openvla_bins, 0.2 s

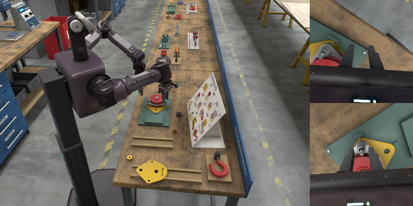R 72 -26 1670, 1 80 60, -54 51 -67, 30. L -101 -75 1741, 1 80 60, -35 -56 75, 30. Base. Camera 1920, -1 -80 -60

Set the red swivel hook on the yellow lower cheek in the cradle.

125 125 111 128 128 128 161 128 128 128 128 128 128 69 128 128 128
